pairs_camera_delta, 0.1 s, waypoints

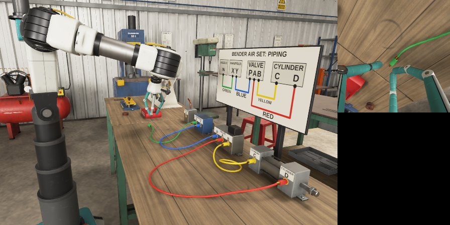R -102 8 1233, -17 85 50, -84 14 -52, 17, tips 0 -36 199, 4 0 197, -5 1 198. Camera 419, 0 -96 -27

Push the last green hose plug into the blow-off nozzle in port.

position x=-11 y=+20 z=+8 rotation rx=+1.2 ry=-4.1 rz=-0.8 grip=-15 index index_x=-4 index_y=+0 index_z=-1 middle middle_x=+5 middle_y=-1 middle_z=-2
